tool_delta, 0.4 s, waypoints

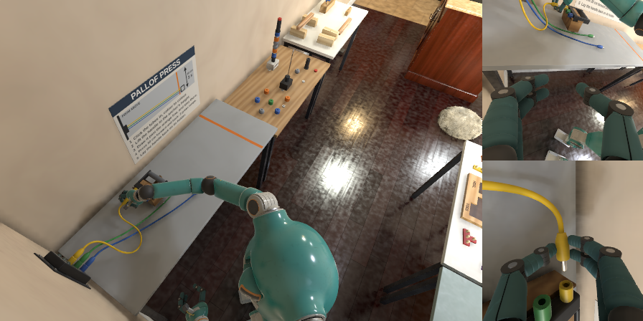R -547 1327 666, -67 73 16, -64 -67 39, 14, tips 0 -16 144, 12 15 146, -12 15 146. L -156 1242 216, -39 52 76, 75 -30 59, 40, tips 0 29 145, 12 -28 146, -12 -28 146. Base. Camera 1405, 4 81 58, 100 -4 0

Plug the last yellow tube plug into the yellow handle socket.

R491501497500500500487t500532481i500473486m500475487 L500500500500500500501t500500500i500500500m500500500 B500500500
